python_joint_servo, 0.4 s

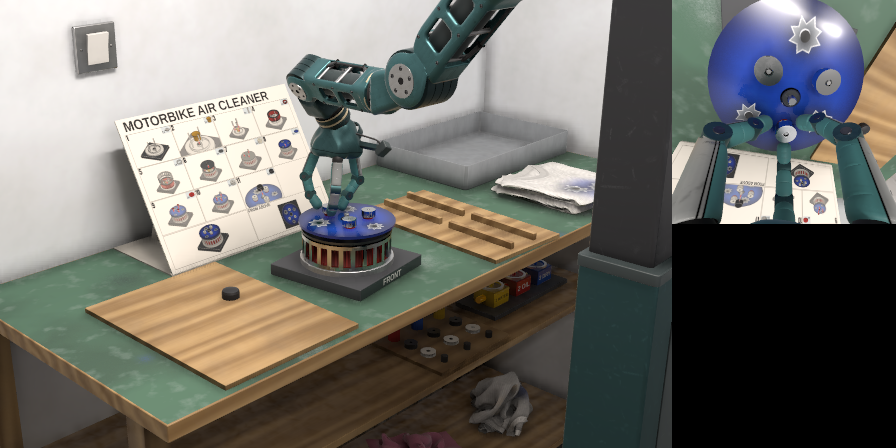R joints 6 32 56 -32 -92 -83, 538 -92 922, 3 13 -99, 23 96 13, 33, tips 0 -25 152, 22 13 153, -22 12 152. Torso joints 841. Base. Camera -611 1197 1541, 62 -70 -36, -75 -66 0
arm.servo_j([0.113, 0.563, 0.970, -0.565, -1.609, -1.447])
arm.gripper.move(0.033)
arm.move_thumb(0.000, -0.025, 0.152)
arm.move_index(0.022, 0.013, 0.153)
arm.move_middle(-0.022, 0.012, 0.152)
torso.move(0.841)
base.move(0.000, 0.000, 0.000)

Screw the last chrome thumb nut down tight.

arm.servo_j([0.136, 0.432, 1.193, -0.405, -1.214, -2.331])
arm.gripper.move(0.034)
